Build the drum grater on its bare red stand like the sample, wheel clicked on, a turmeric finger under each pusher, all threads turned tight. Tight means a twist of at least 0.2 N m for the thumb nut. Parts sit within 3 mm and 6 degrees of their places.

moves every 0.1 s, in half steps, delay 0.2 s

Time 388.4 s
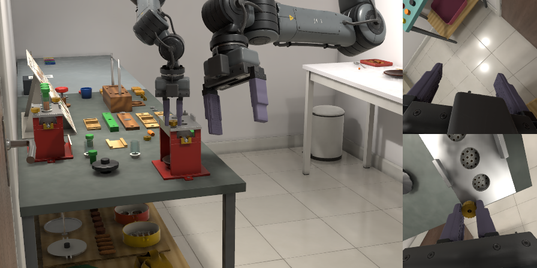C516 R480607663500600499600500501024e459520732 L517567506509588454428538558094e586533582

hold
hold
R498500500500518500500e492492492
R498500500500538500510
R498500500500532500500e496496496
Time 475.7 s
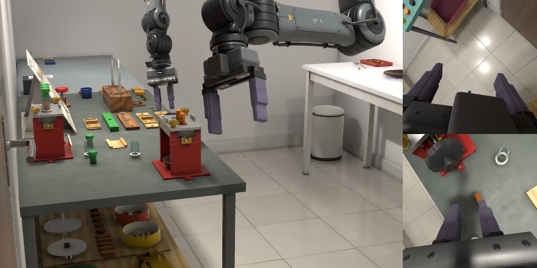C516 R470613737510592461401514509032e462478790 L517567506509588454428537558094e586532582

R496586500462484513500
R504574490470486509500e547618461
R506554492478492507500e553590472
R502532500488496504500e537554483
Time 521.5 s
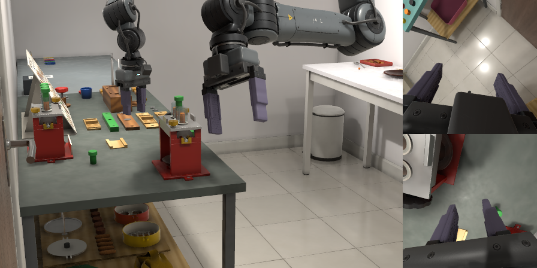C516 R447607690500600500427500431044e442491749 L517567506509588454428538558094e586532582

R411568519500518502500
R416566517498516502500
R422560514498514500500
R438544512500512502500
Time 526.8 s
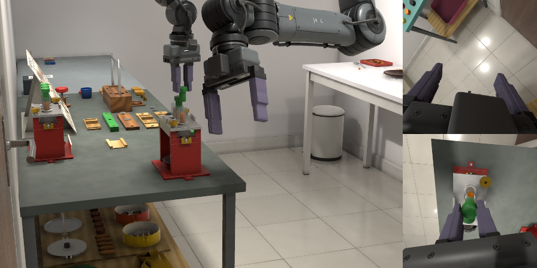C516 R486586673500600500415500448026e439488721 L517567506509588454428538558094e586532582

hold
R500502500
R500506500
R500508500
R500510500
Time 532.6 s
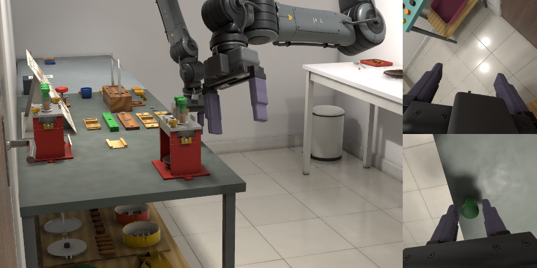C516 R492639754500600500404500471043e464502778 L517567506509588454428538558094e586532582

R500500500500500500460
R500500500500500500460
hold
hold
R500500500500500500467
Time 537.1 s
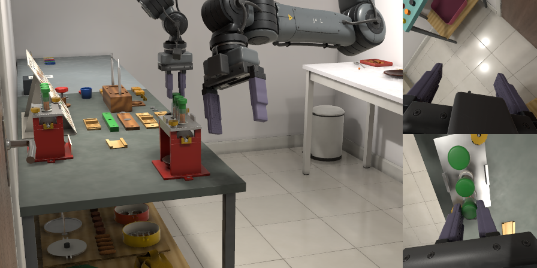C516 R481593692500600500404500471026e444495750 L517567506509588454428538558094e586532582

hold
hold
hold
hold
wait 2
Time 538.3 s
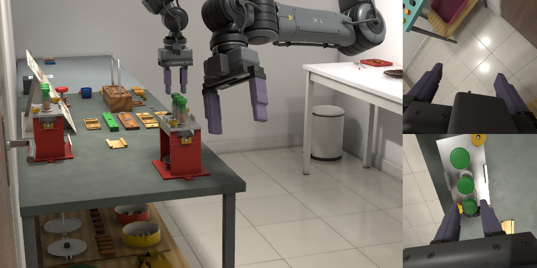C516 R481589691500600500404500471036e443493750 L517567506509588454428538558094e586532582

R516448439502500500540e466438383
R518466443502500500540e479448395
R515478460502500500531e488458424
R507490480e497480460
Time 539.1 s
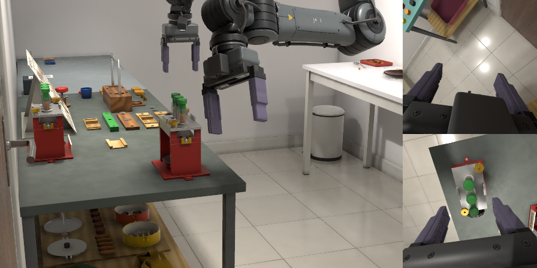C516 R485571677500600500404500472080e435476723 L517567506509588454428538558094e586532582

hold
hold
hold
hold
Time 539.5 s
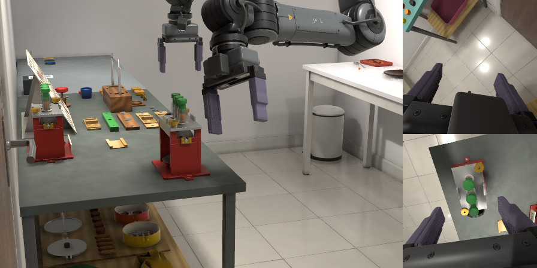C516 R485571677500600500404500472094e435476723 L517567506509588454428538558094e586532582

hold
hold
hold
hold
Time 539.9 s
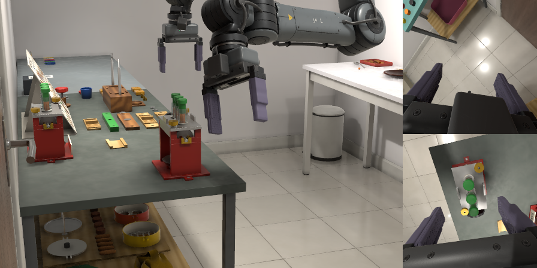C516 R485571677500600500404500472094e435476723 L517567506509588454428538558094e586532582

done
